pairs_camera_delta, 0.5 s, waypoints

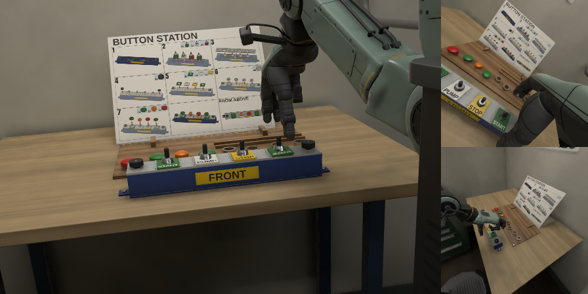R 114 -49 913, 7 95 29, -13 -28 95, 110, tips 19 -8 148, 31 120 150, 8 122 149, -13 48 80. Base. Camera 331, -7 -95 -29

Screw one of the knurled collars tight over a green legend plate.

position x=+15 y=-3 z=+102 rotation rx=+0.3 ry=-0.3 rz=-0.1 grip=-42 thumb thumb_x=+0 thumb_y=+23 thumb_z=+1 index index_x=+0 index_y=-20 index_z=+0 middle middle_x=+0 middle_y=-21 middle_z=+0 ring ring_x=+0 ring_y=+0 ring_z=+0 | base forward=+0 left=+0 turn_left=+0.0
